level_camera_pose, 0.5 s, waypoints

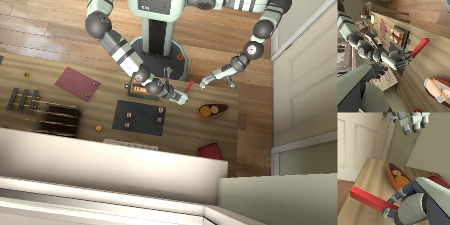R 153 973 384, 32 85 41, 82 -4 -57, 2, tips 12 28 104, 13 48 105, 6 37 55, -8 34 49. L 274 851 367, 4 83 -55, 100 -7 -3, 81, tips 13 29 92, 18 -107 92, 3 -108 93, -11 -108 90. Base. Camera 1026, 8 95 29, 100 -8 0
R538743346532585541582496443002t500500500i500500500m500500500r500500500 L568713342504583445600493497081t500500500i500500500m500500500r500500500 B500500500

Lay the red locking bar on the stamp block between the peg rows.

R523734349541587527560497420000t504518493i503482492m500501498r499502498 Lt500500499m500501501
